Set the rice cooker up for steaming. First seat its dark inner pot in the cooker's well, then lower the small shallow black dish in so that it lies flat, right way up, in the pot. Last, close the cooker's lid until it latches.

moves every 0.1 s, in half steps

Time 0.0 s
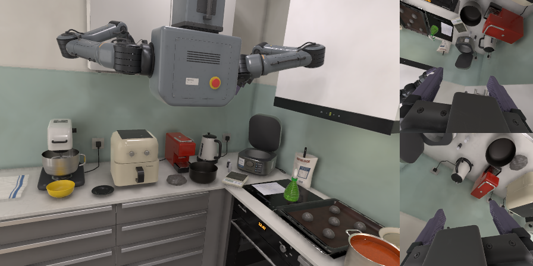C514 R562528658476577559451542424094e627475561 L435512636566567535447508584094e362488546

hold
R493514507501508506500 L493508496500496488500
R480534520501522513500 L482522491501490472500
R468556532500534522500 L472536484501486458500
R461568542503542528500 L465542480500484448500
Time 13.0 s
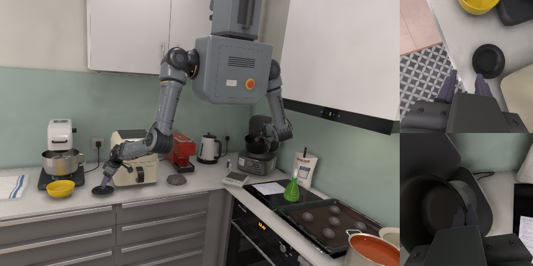C514 R639629717530576558563530428008e619575595 L386662576459590514510489599040e466576508

hold
hold
R513512513
R523528527
R520538527502500501500
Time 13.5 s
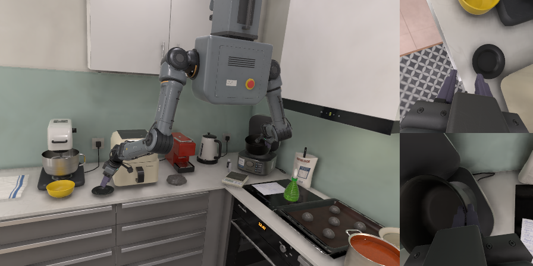C514 R641632719530576558563530428008e619574599 L386662576459590514510489599040e466576508

R513540520499500502500
R509540513497500505500
R507536512496500507500
R507534512493500507500
R505534510489500510500
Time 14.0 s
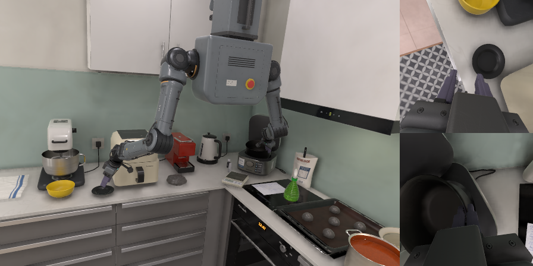C514 R644644724528580553562527427008e617573609 L386662576459590514510489599040e466576508

R506532509486500510500
R505530508486500510500
R503528507485502505500
R502524504484502499500
R501520503485500498500
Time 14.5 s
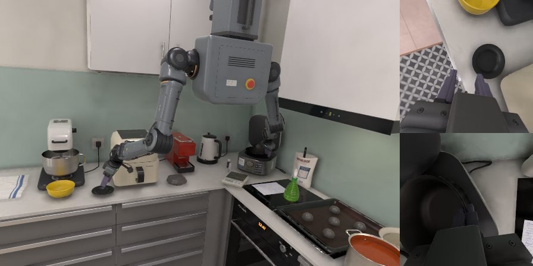C514 R645653726525589539561517422008e615570622 L386662576459590514510489599040e466576508

R503516502488500497500
R503510499491500499500
hold
hold
R501498498502500501500
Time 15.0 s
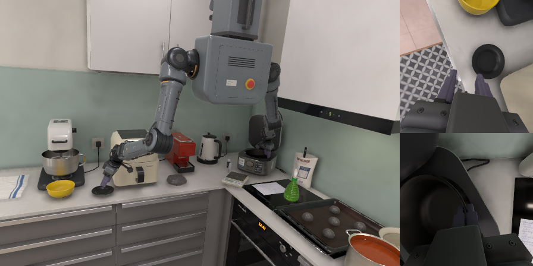C514 R645655727526591532561511421008e615567628 L386662576459590514510489599040e466576508

hold
hold
hold
R500498500502500501500
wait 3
R500498500502500501516
R500500500500500500500
hold
hold
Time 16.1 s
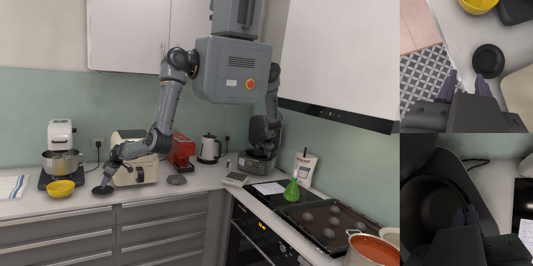C514 R645655727526591532561510421017e614567628 L386662576459590514510489599040e466576508

hold
hold
hold
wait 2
R501496498500498500500
R498474496499490497500 L493506503
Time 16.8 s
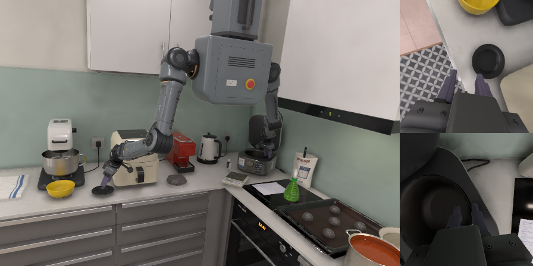C514 R645654726526591533562511422024e615568627 L386662576459590514510489599040e466576508

R493450493500482496540 L488512507
R470442483502474497540 L486518510
R446444470502468497540 L485520512
R425462457503466495540 L480524513
R415476451505468496540 L479526515
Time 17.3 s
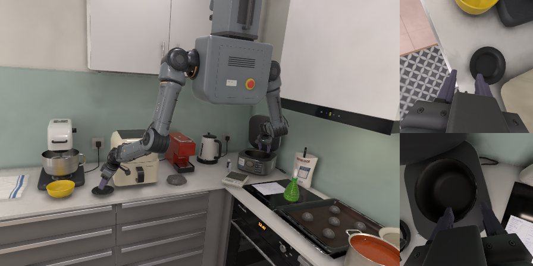C514 R635641720521589540579509439058e618573610 L382667579459590514510489599040e462577513

R407484448504470498536 L478526517
R407486448502470497500e506506435 L478528517
R409486449502468497500e512500441 L476528518
R410484447502468497500 L479528518500502500500
R409484446504470498500 L480526516
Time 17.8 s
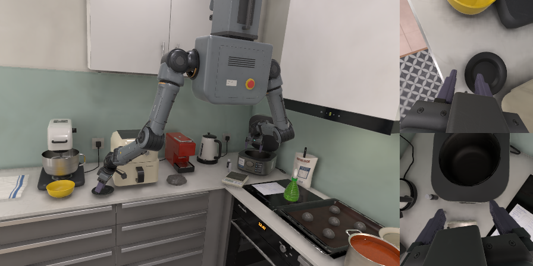C514 R607636704510587548595507468094e620574592 L375676584459590514511489599040e455578523

R407486448504470498500 L481524514
R410486447502470497500 L486522510
R412484448502470497500 L490520508
R410484447502468497500e527484480 L494518506
R409484446502468497500 L497516505
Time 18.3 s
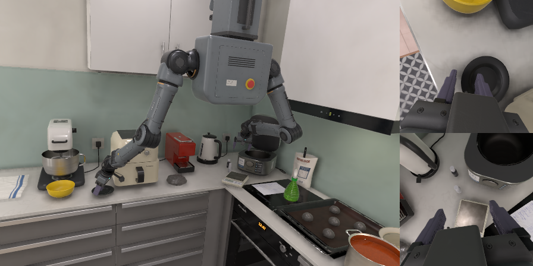C514 R585632690499586552600505494094e625571582 L372681586459590514511489599040e450578530

R410484447504470498500 L498516503
R410486447504470498500 L497516501
R412484448502470497500 L500516500
R416484449502472497500 L502516501
R433488460502478497500 L499514502
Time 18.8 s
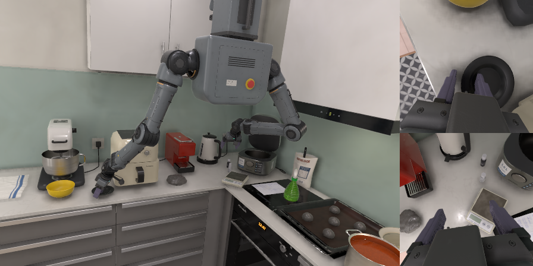C514 R561627675487584552598501522094e631568583 L372685587459590514511489599040e448577535

R452492472501484498500 L500514500
R474496486500490500500
R492500495
hold
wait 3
R503500499
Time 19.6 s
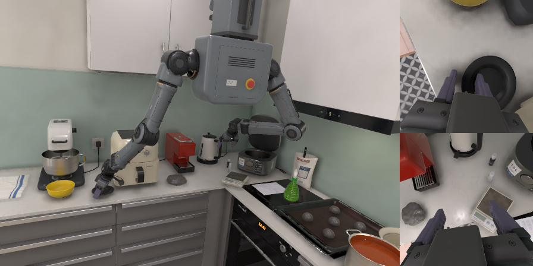C514 R554626671484584551595500530094e632568585 L372686587459590514511490599040e448577536

hold
R502500501
hold
hold
L502506501500500500460
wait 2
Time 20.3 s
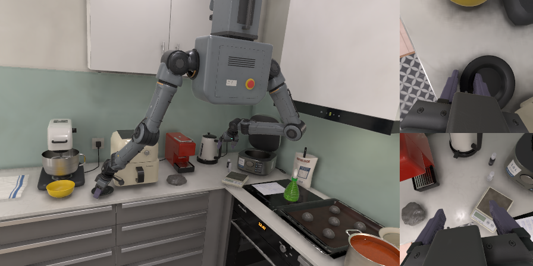C514 R554626672484584552595500530094e632568585 L371686587459590514511490599027e448577536

hold
hold
hold
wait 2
L506496499501502498500
L506484502504502498500
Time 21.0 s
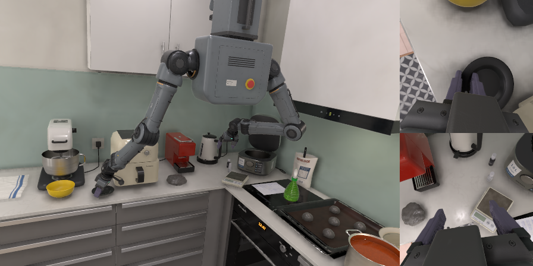C514 R554626672484584552595500530094e632568585 L372686587459590515511489599021e448577535

L502472508507500500500
L500470507507500500500
L503474507506500499500
L502474504504498498500
L503464499503496499500
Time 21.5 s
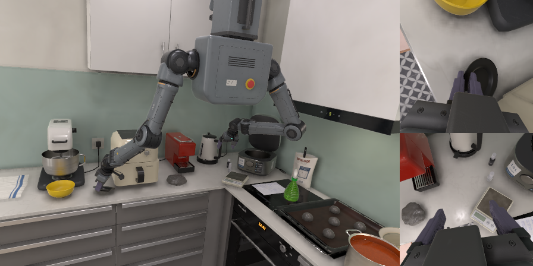C514 R554626672484584551595500530094e632568585 L372677590460589522511480597012e452578529

L500450496503496499500
L502436494503494499500
L501426491503492499500e522498462
L500432493501492498500
L495444497502494501500
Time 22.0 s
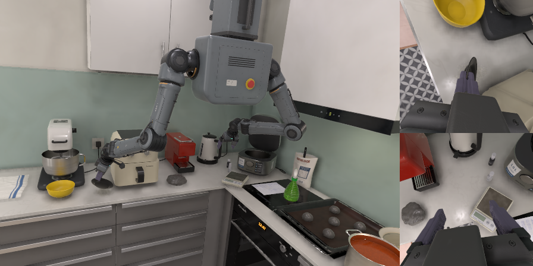C514 R554626671484584551595500530094e632568585 L372660588459588524505477597004e458578520

L498468499
L501490498
hold
hold
L527494491498502499500
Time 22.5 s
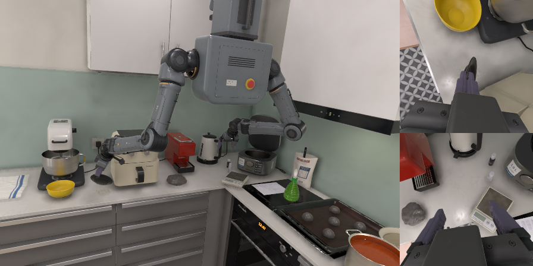C514 R554626672484584551595500530094e632568585 L372656588458588524504476597004e459578519

L557486482497506498500
L580480475494508498500
L590476474494510498500
L597474474494510498500
L597474474494512498500e544476438
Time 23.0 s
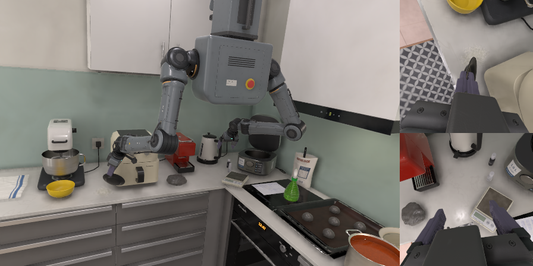C514 R554626671484584551595500530094e632568585 L393650582461590522511481598004e472575505

L595474478493512496500e539474442
L596474480494510494500e536472447
L599474487496512495500
L601474491496512495500
L600474500497514493500
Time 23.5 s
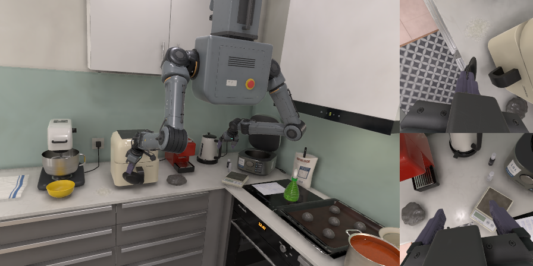C514 R554626671484584551595500530094e632568585 L418643578467592521521485597004e481567490

L600474511500514493500
L594474527503516492500
L592474542504518490500
L585474557507518493500e478506505
L579476565509518494500
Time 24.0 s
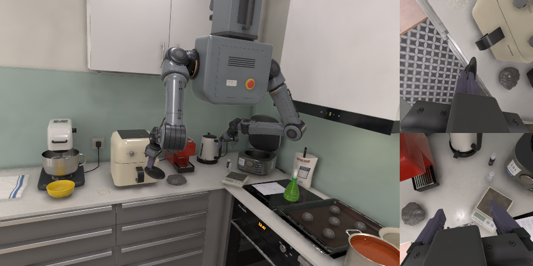C514 R554626671484584551595500530094e632568585 L444636585477594527534482592003e480564486

L575476572511518498500
L575476576513518499500
L573476575514518500500
L572476577513518501500
L570476573512518503500
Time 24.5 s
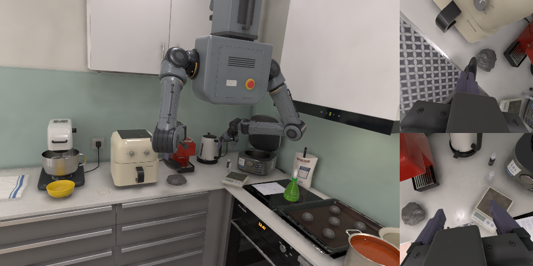C514 R554626671484584552595500530094e632568585 L465629605484590541548471583003e473571496

L566476568512518503500
L555480554511516505500
L541486540508510503500
L520494520504506500500
L506496506
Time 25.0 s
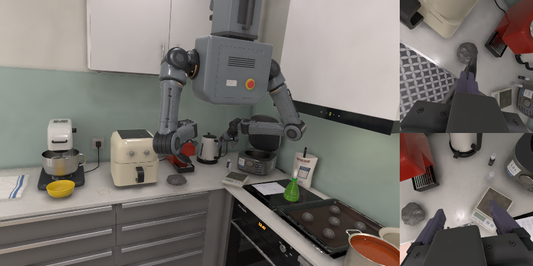C514 R554626672484584552595500530094e632568585 L479624620487585551560466572003e473576507

L501498498500500500500
hold
hold
hold
B502499495
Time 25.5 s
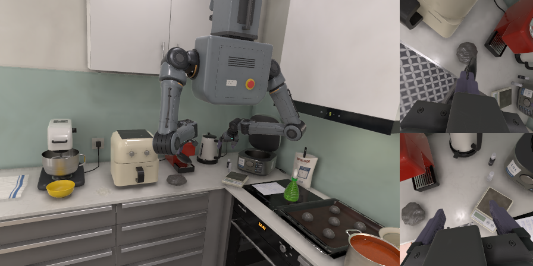C514 R555626671484584551595500530094e632568585 L480624620488585551560466572003e473576507

B505497487
B508494478
B511492468
B514490460
B516488452
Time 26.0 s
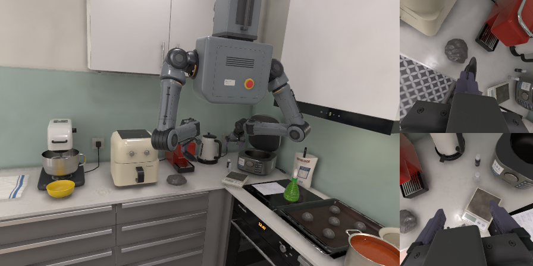C514 R569626675490584553598500519094e636568581 L489624633493585552568466565003e470576519

B519486445
B521484438
B523483433
B524481429
L500500500 B525480425
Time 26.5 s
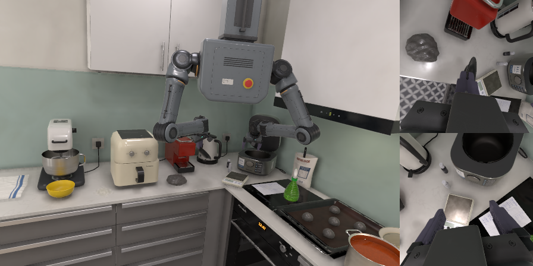C514 R602626678503584554600500494094e643568570 L514624657507585552582466546003e467576550

B526480422
B527479420
B527479420
B527479421
B526480423
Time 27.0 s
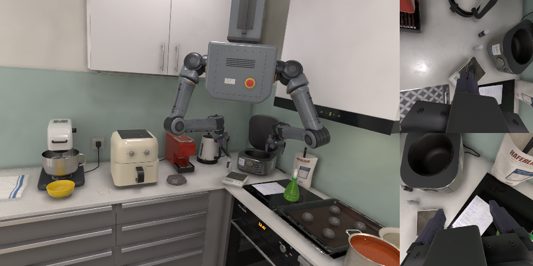C514 R642626669519584550593500464094e648568555 L551624676522585547592466519003e474576588

B525481425
B524482429
B522483435
B520484440
B518486447
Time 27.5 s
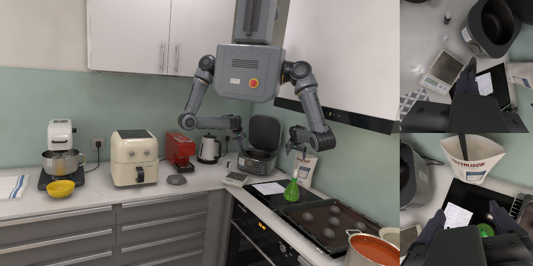C514 R671626653531584544581500441094e648568541 L585624683533585540594466495003e489576618

B516489454
R500500500 B513491462
B510493471
B507495480
B504497489
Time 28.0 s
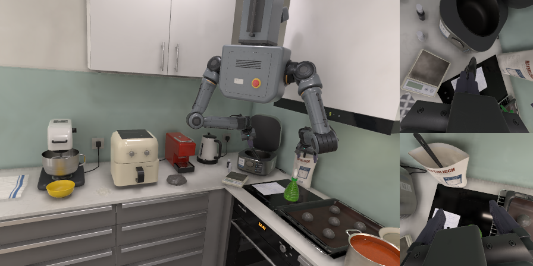C514 R684626644536584540574500432094e647568533 L602624683538585536593466484003e500576631

hold
hold
hold
hold
hold
L509502530498496499500
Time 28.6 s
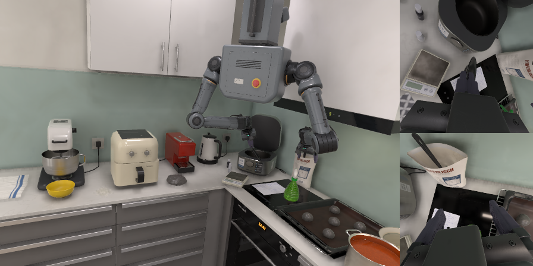C514 R684626643537584540573500432094e647568533 L602624683538585536593466484003e500576632

L519502562499490497500
L529502588499488497500
L533504597498486496500
L534504603498484496500
L534504603498484496500
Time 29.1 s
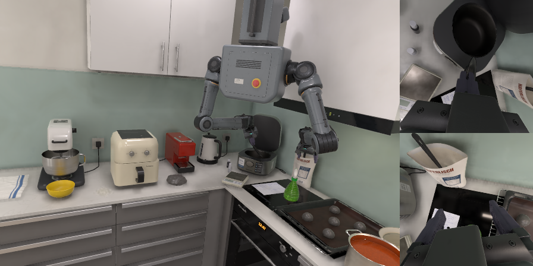C514 R684626643537584540573500432094e647568533 L609626706536585539593463495003e515580636

L533504604498484496500
L533504604498486496500
L534504603498486496500
L534506600498484496500
L530518590498486496500
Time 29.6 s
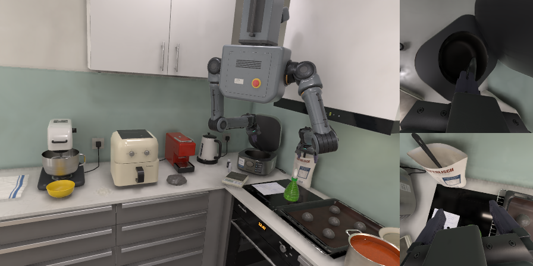C514 R684626643537584540573500432094e647568533 L618627735532585542591460510003e538581648

L524536577498490496500
L514560545498494496500
L505580515498500496500
L498590499498502496500
L499588497498502496500
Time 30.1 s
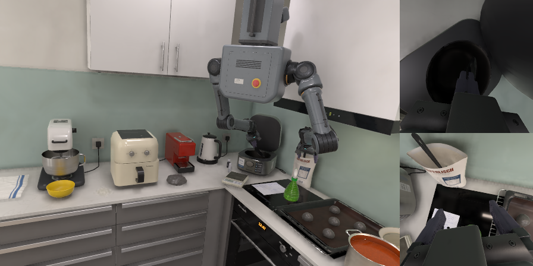C514 R684626643537584540573500432094e647568533 L622645746534585541589457515003e549579654

L501576498498502496500
L499562497498502496500
L498548499497502501500
L497538501497500505500
L499530502497500505500
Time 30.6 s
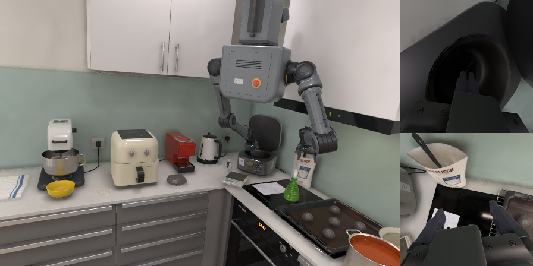C514 R684626643537584540573500432094e647568533 L622660746535585538589457515004e552577659

L495532497497502505500
L496524495498502506500
hold
hold
hold
L500500500500500500500
